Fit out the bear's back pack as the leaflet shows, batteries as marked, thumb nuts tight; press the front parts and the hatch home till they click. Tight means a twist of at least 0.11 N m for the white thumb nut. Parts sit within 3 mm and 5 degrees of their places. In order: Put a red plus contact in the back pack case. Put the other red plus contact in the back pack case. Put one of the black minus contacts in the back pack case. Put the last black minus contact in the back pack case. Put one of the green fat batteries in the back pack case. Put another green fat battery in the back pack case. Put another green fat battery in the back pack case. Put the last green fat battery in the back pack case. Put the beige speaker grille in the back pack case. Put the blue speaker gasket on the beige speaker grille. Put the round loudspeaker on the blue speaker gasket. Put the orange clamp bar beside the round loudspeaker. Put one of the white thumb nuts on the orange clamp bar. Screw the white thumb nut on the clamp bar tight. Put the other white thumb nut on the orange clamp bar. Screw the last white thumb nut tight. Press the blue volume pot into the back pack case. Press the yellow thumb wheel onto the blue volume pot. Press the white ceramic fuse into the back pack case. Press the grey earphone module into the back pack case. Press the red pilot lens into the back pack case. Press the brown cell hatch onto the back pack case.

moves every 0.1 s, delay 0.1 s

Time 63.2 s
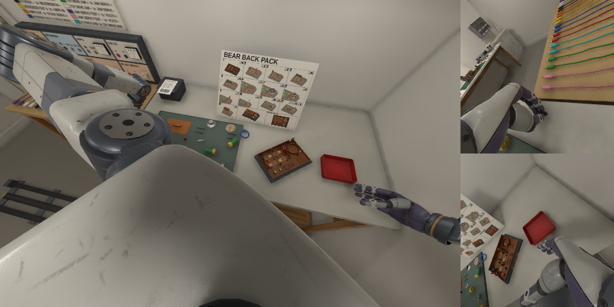C560 R604619284417541538555560557096t515488623i521606624m504606625r487607622l472604602e617575170 L381649383501600500592500540001t515460624i523444625m507444625r490460563l479460556e399544333 E547560

Lr500500497l501499498
hold
L500499500r500499497l500499498
L500493500
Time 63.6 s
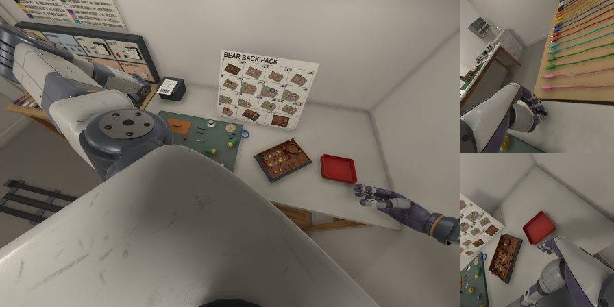C560 R604619284417541538555560557096t515488623i521606624m504606625r487607622l472604602e617575170 L381649383500600500592500540001t515460624i523444625m506445625r491460559l479460553e399544333 E547560

L501485499
L506475498m499508497r499499499l500499499e488494483
R500500500 L515470496e487494481
L533476491e491495486
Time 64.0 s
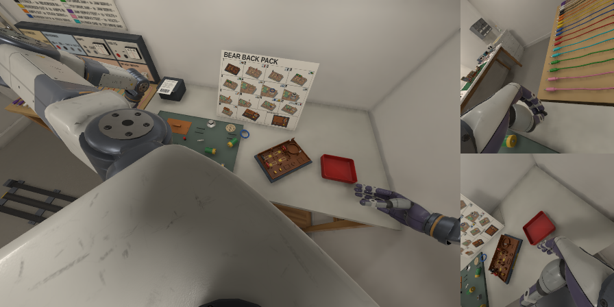C560 R604619284417541538555561557096t515488623i521606624m504606625r487607622l472604602e617574170 L382642382501600500592499540001t515460624i523444625m506445625r490458557l478459551e396542329 E547560

L550485487t501485495r500499499e497497495
L560493485e502500503
L564497484e507504511
L565499484500499500500e510507515
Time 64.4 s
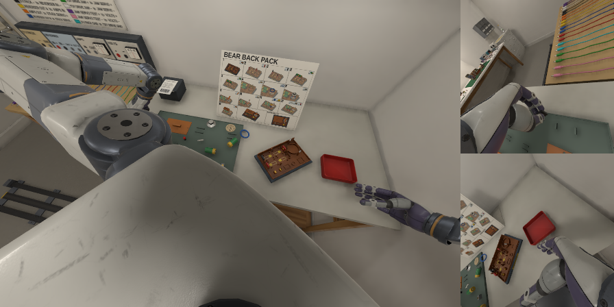C560 R604619284417541538555560557096t515488623i521606624m504606625r487607622l472604602e617575170 L402636377500600500592500540001t515461624i523444625m506445625r490458556l478458551e394541326 E547560

L564499483
L564499483
L565499483
L565499484
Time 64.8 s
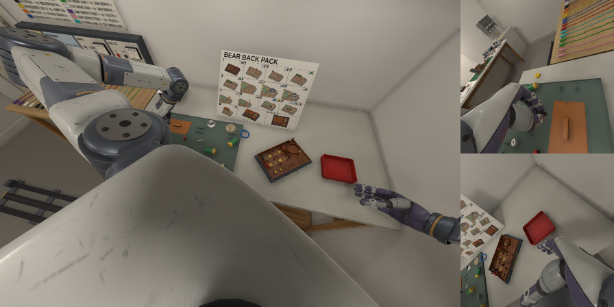C560 R604619284417541538555560557096t515488623i521606624m504606625r487607622l472604602e617575170 L429635370500600501591500541001t515461624i523444625m506445625r490458556l478458551e399544334 E547560

L564498484499499500500
L563498483
L563499483
L564499483500499499500
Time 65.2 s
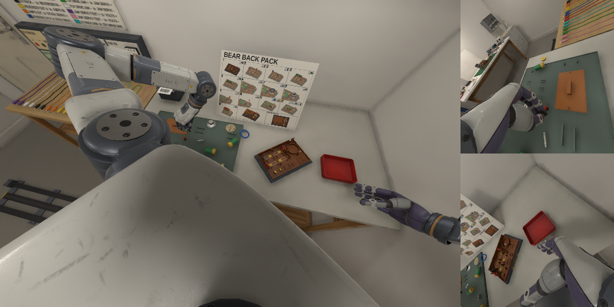C560 R604619284417541538555560557096t515488623i521606624m504606625r487607622l472604602e617575170 L455635363500600500591500541001t515461624i523444625m506445625r490458556l478458551e411549346 E547560

L564498484e547511528
L563498484
L564498484
L564498483
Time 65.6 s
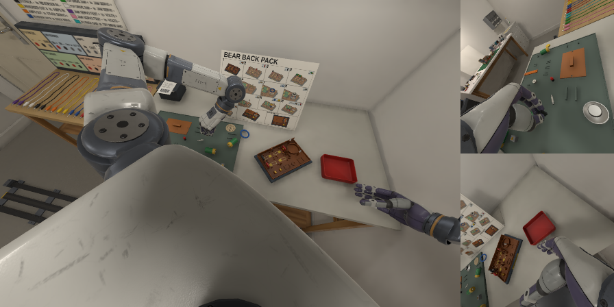C560 R604619284417541538555561557096t515488623i521606624m504606625r487607622l472604602e617575170 L481634357500600501591500542001t515461624i523444625m506445625r490458556l478458551e430554357 E547560

L564498484
L564498484499499499500
L563499483e561508506
L563499483500499500500e561506502
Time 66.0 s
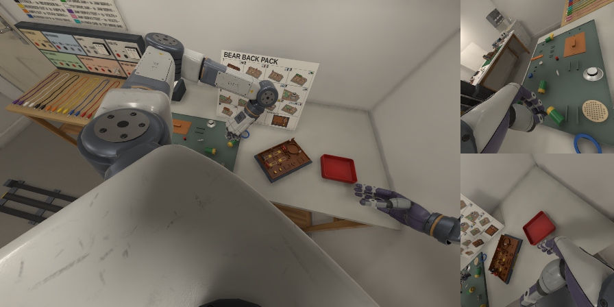C560 R604619284417541538555561557096t515488623i521606624m504606625r487607622l472604602e617575170 L508633350500600500590500543001t515461624i523444625m506445625r490458556l478458551e454559364 E547560

L564498483e562507497
L564498483e561502493
L563498483500500499500e562494489
L563498484500499499500e561495484
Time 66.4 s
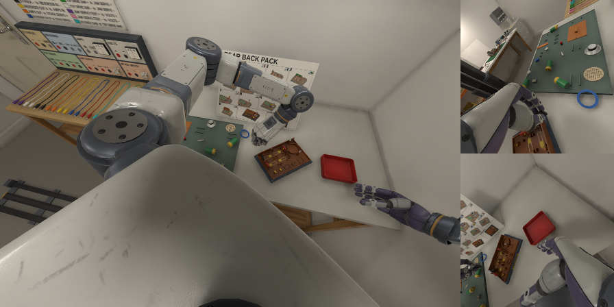C560 R604619284417541538555561557096t515488623i521606624m504606625r487607622l472604602e617574170 L534632343499600500590500544001t515461624i523444625m506445625r490458556l478458551e480561363 E547560

L562498485
L557502485
L549506487
L532512491
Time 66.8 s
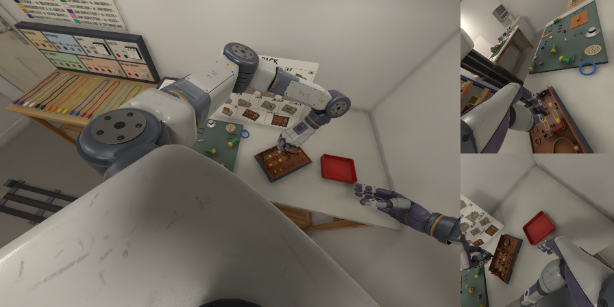C560 R604619284417541538555561557096t515488623i521606624m504606625r487607622l472604602e617574170 L558632337500600500590500545001t515461624i523444625m506445625r490458556l478458551e504561355 E547560

L517516496
L505515499
L501510501
L499506501
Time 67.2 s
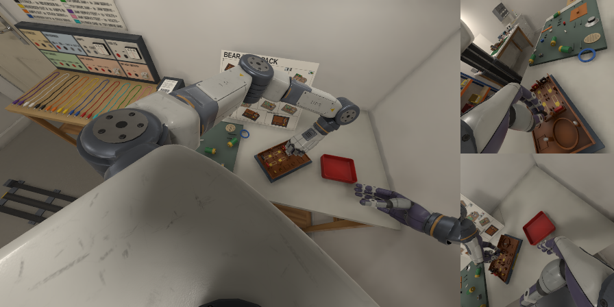C560 R604619284417541538555560557096t515488623i521606624m504606625r487607622l472604602e617574170 L565638335500600500590500544001t515461624i523444625m506445625r490458556l478458551e514564348 E547560

hold
L500500500
hold
hold
L501501500500500501500
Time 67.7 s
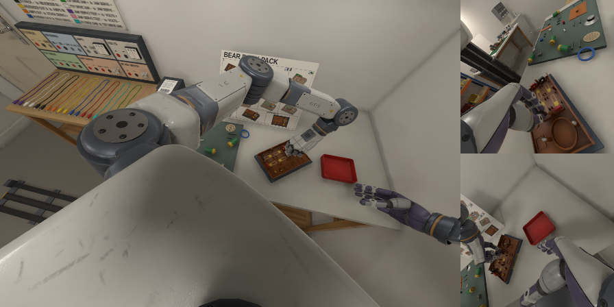C560 R604619284417541538555560557096t515488623i521606624m504606625r487607622l472604602e617574170 L565639335500600500590500544001t515461624i523444625m506445625r490458556l478458551e514565348 E547560

L501504500499501502500
L502506500498501504500
L502506501498501504500
L501506500
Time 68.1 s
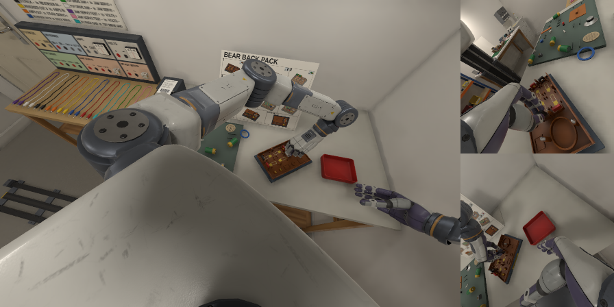C560 R604619284417541538555560557096t515488623i521606624m504606625r487607622l472604602e617574170 L565640335496600498590504544001t515461624i523444625m506445625r490458556l478458551e516566346 E547560

L500506500
L499506500
L500506500
L500507500
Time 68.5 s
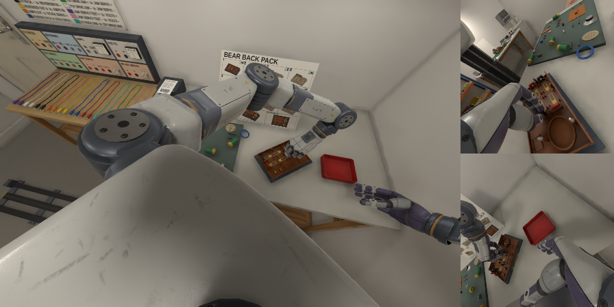C560 R604619284417541538555560557096t515488623i521606624m504606625r487607622l472604602e618574170 L565643335495600498590505543001t515461624i523444625m506445625r490458556l478458551e518568344 E547560

L501506500
hold
hold
L500500500
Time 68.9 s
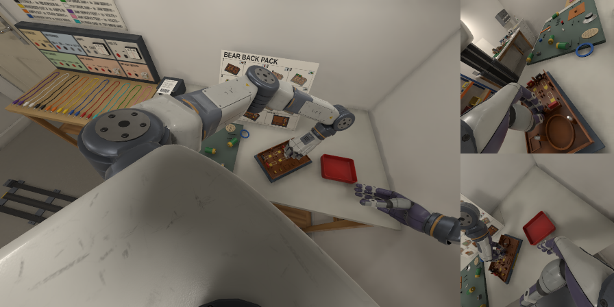C560 R604619284417541538555560557096t515488623i521606624m504606625r487607622l472604602e617574170 L566645335495600498590505543001t515461624i523444625m506445625r490458556l478458551e518569343 E547560

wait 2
Lt500492497i499504499m500505498
Lt500499500i500501500m500501500
Lt500502500i500498500m500498500
Lt500504500i500496500m500496500
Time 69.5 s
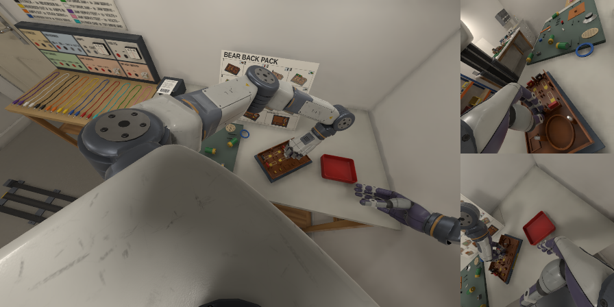C560 R604619284417541538555560557096t515488623i521606624m504606625r487607622l472604602e617574170 L566645335496600498590505543003t515462625i523444626m506444626r490458556l478458551e518569343 E547560

Li500496500m500496500
Lt500503500i500498500m500497500r500500501l500500501
Lr500500503l501502503
Lr500501503l501503504
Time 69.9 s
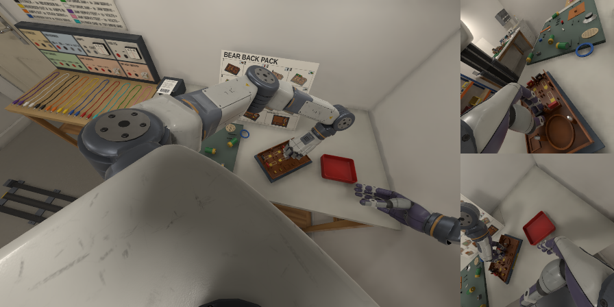C560 R604619284417541538555560557096t515488623i521606624m504606625r487607622l472604602e617574170 L566645335496600498590505543010t515465625i523440626m506440626r490458556l478458551e518569343 E547560

Lr500502506l501503504
Ll500501505
L500498500r500500504l500499503
L500495500r500500502l500499503
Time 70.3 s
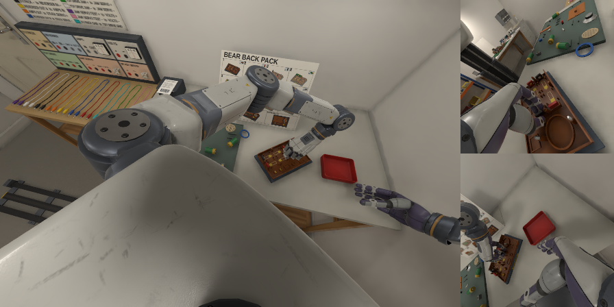C560 R604619284417541538555560557096t515488623i521606624m504606625r487607622l472604602e617574170 L566645335496600498590505543011t515466625i523440625m506440626r490460563l479462557e518569343 E547560

L500490500r500500502
L500485500
L500483500r500500501
L500483500
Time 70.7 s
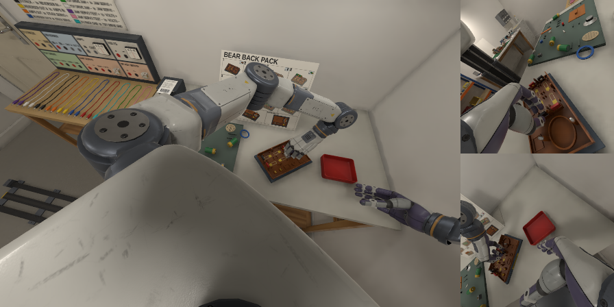C560 R604619284417541538555560557096t515488623i521606624m504606625r487607622l472604602e617574170 L566641335496600498590505543011t515466625i523440625m506440626r490460565l479461560e517567345 E547560

L500487500
L500493500
hold
hold
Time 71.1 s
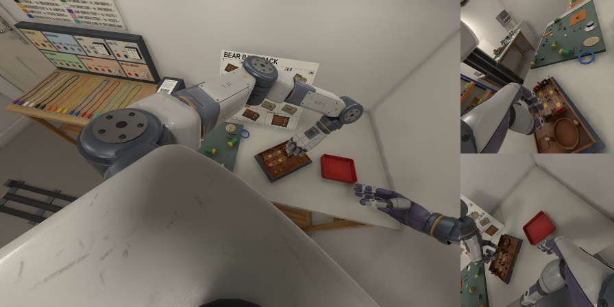C560 R604619284417541538555560557096t515488623i521606624m504606625r487607622l472604602e617574170 L566636335496600498590505543011t515466625i523440625m506440626r490460566l479461560e516564346 E547560

hold
Lt500504501i500494502m500503498
Lt500517502i499480503m499513487
Lt500533501i497466501m499518468
Lt500538498i493464497m500513460
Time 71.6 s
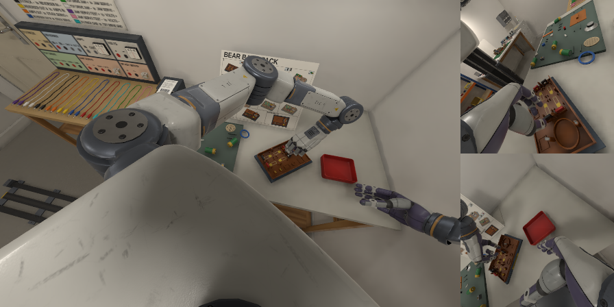C560 R604619284417541538555560557096t515488623i521606624m504606625r487607622l472604602e617574170 L566636335496600498590505543024t515477626i523426628m505450616r490460566l479461560e516564346 E547560

Lt500529496i494476495m501503469
Li495489497m501499484
hold
Lm500499496
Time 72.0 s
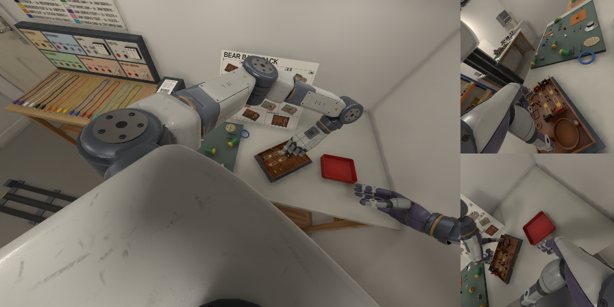C560 R604619284417541538555560557096t515488623i521606624m504606625r487607622l472604602e617574170 L566636335496600498590505543070t515511623i516394624m506457577r490460566l479461560e516564346 E547560

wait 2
Li500498499
L499500500t500489502i500506501
L493500500500498500500t500483502i500512501e494494506
L486500501500496499500t500485501i500509500e488491512
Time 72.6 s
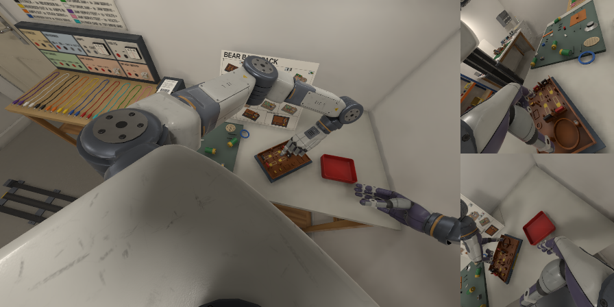C560 R604619284417541538555560557096t515488623i521606624m504606625r487607622l472604602e617574170 L565636335496600498590505543066t515510623i515400626m506456574r490460566l479461560e516564346 E547560

L476500503500493499500t500489500i500506499e475490519
L466500503500490499500t500490499i500508499
L455501504500486500500t500487500i500510500
L447501504500484500500t500488500i500511500
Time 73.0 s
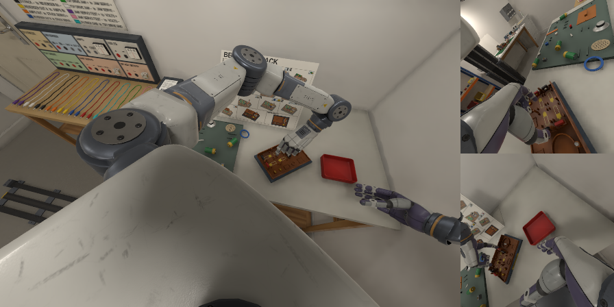C560 R604619284417541538555560557096t515488623i521606624m504606625r487607622l472604602e617575170 L556636336497600498586504551042t515491624i515412626m506456574r490460566l479461560e507561353 E547560

L441501505500483499500i500511500
L439501504500482499500t500498499i500504499m500500499l500500499
L438501504500481500500t501500500i500504500m501500500l500501500
L438501504500481500500t501499500i500504500l501500500
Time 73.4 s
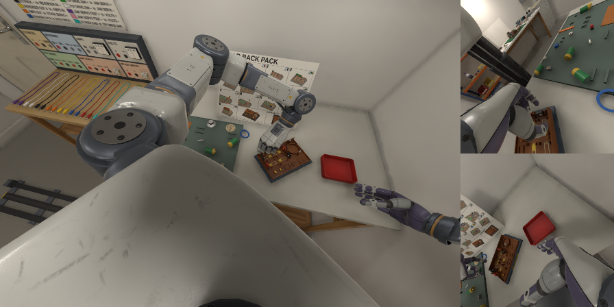C560 R604619284417541538555560557096t515488623i521606624m504606625r487607622l472604602e617574170 L533636338499600498571502570024t515480624i515425625m506456574r490460566l479461560e481559363 E547560

L438501505501482500500t501492499i501510499m500500498r500500498l500500498
L438501505501482500500t500497500i500503500m499500500r500500501l500499500
L438501505501482500500t499501500i499498500r500500501l500500501
L439501504500482500500
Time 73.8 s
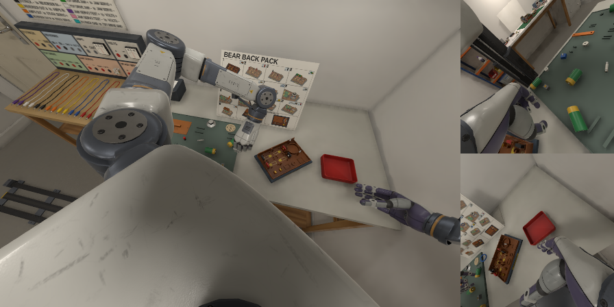C560 R604619284417541538555560557096t515488623i521606624m504606625r487607622l472604602e617574170 L508637339500600499550501586016t516476624i516432625m506456573r490460565l479461558e451557363 E547560

L445501504500484500500
L453501503501486500500i500499500
L465501503501489501500
L476501502500492501500
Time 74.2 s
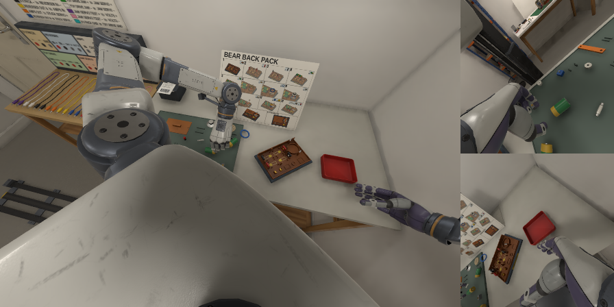C560 R604619284417541538555560557096t515488623i521606624m504606625r487607622l472604602e618574170 L485637341500600500529500596022t515479624i515428625m506456574r490460566l479461560e425553355 E547560

L485501502
L491500501500498500500
L496500500
L498500500500499500500
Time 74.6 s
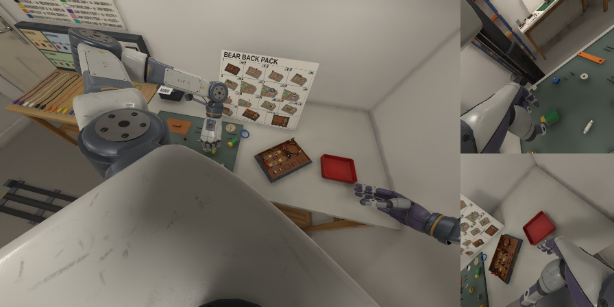C560 R604619284417541538555560557096t515488623i521606624m504606625r487607622l472604602e617574170 L478637342500600500521500598022t515479624i515428625m506456574r490460566l479461560e418551351 E547560

hold
hold
hold
L501503501
L501507501
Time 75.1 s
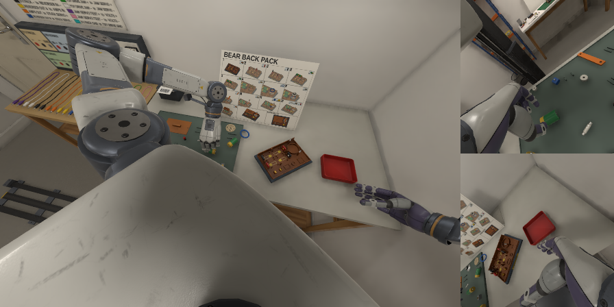C560 R604619284417541538555560557096t515488623i521606624m504606625r487607622l472604602e617574170 L477637342500600500521500598022t515479624i515428625m506456574r490460566l479461560e417551350 E547560

L500511501500501500500
L499514501
L499517501
L500517500
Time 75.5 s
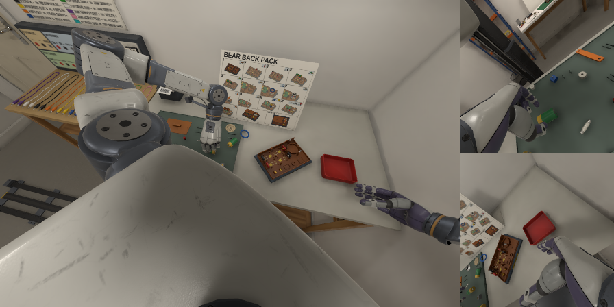C560 R604619284417541538555560557096t515488623i521606624m504606625r487607622l472604602e617574170 L477641342500600500521500598022t515479624i515428625m506456574r490460566l479461560e419552351 E547560

L500514500500500501500
L501510500
L500507500
L499505500
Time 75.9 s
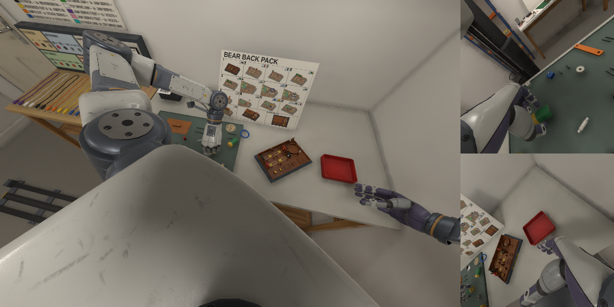C560 R604619284417541538555560557096t515488623i521606624m504606625r487607622l472604602e617574170 L477647342499600500521500598022t515479624i515428625m506456574r490460566l479461560e422554353 E547560

hold
hold
hold
Lt500496500i500505500
hold
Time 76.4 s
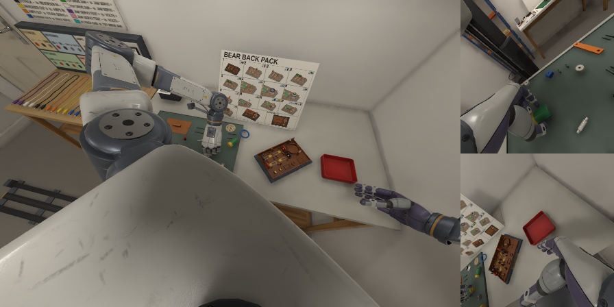C560 R604619284417541538555560557096t515488623i521606624m504606625r487607622l472604602e617574170 L477649342499600500521500598022t515479624i515428625m506456574r490460566l479461560e422554353 E547560

Lt500496500i500505500
Lt500497500i500505500
Lt500497500i500505500
Lt500497500i500505500
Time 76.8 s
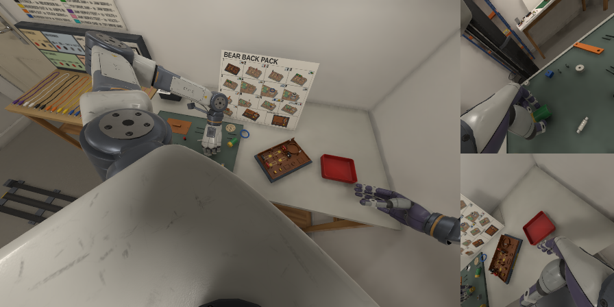C560 R604619284417541538555560557096t515488623i521606624m504606625r487607622l472604602e617574170 L477649342499600500521500598014t515474624i516434625m506456574r490460566l479461560e422554353 E547560

Lt500501500i500501500
Lt501493498i501508497m500500499r500500499l500500499
Lt501485496i502515495m500500497r500500497l500500497
Lt502480494i503519493l501500497
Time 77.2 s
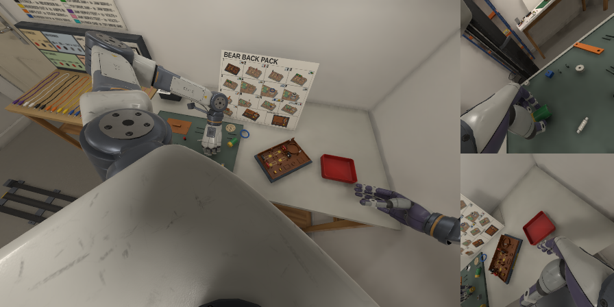C560 R604619284417541538555560557096t515488623i521606624m504606625r487607622l472604602e617574170 L477649342499600500521500598012t515474624i516437625m506456574r490460566l479461560e422554353 E547560

Li503517494m500500497r500500497
Li503518494m500500497r500500497l501499497
Lm500500497r500500497
Lm500500497r500500497l500500498
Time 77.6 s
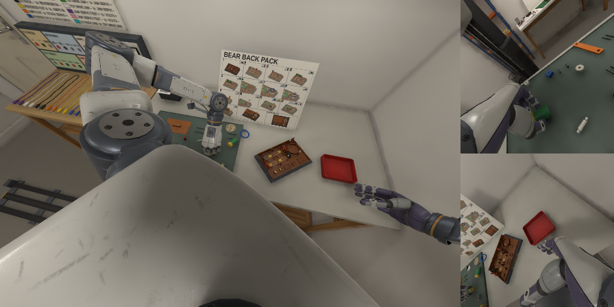C560 R604619284417541538555560557096t515488623i521606624m504606625r487607622l472604602e617574170 L477649342499600500521500598010t515472624i517438625m506456570r490460562l479461556e422554353 E547560

Lm500500497r500500497l500500498
L501499500
L501494500m500500497r500499498l500499498
L502487500501499499500
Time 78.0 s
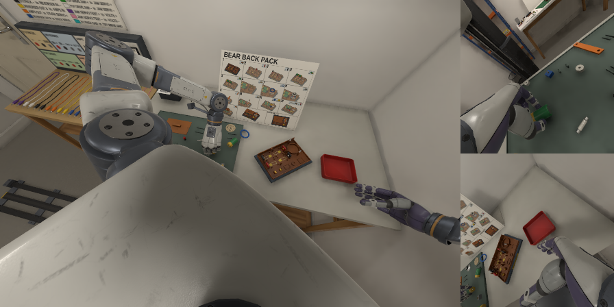C560 R604619284417541538555560557096t515488623i521606624m504606625r487607622l472604602e617574170 L477649342499600500521500598010t515472624i517438625m506456566r490460559l479460553e422554353 E547560

L510482498502497499500
L522480496504493499500m500499498r499499499l500499499
L538484494507489499500
L550489493509486499500
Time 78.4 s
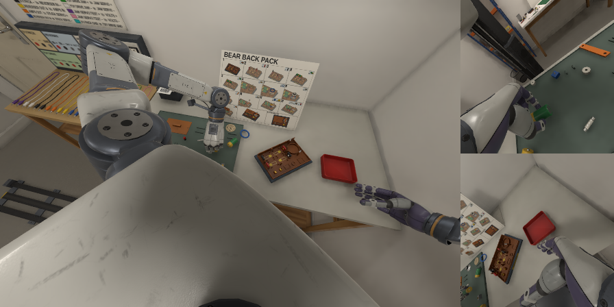C560 R604619284417541538555560557096t515488623i521606624m504606625r487607622l472604602e618574170 L481642342500600503517497599011t515472624i517438625m506456564r490459557l479459552e421553353 E547560

L558493491510483499500r500499499
L561493491511482500500e538505517
L562493490511482500500e547502518
L562494490511482501500e552504516
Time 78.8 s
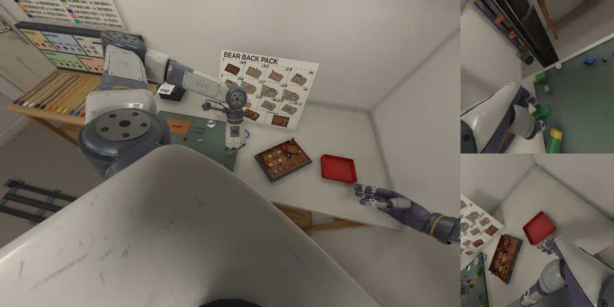C560 R604619284417541538555560557096t515488623i521606624m504606625r487607622l472604602e617575170 L503639339498598517495483598011t515472624i517438625m506455562r490458556l478458551e433555358 E547560

L562495490511482501500e557505513
L560495490510483502500e558503510
L555496492509484502500t503481494
L547498494508486502500
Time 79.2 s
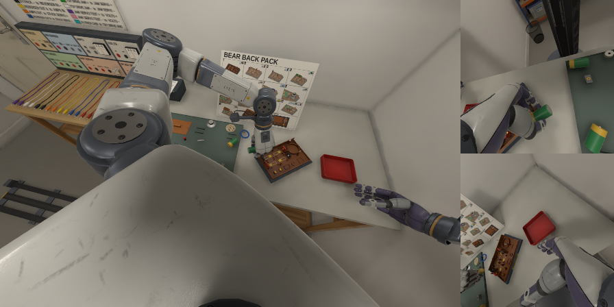C560 R604619284417541538555561557096t515488623i521606624m504606625r487607622l472604602e617575170 L528636335489595530472468590011t515472624i517438625m506455562r490458556l478458551e456557364 E547560

L532504495506491501500
L519509497504495500500
L508510499
L502508500500499500500
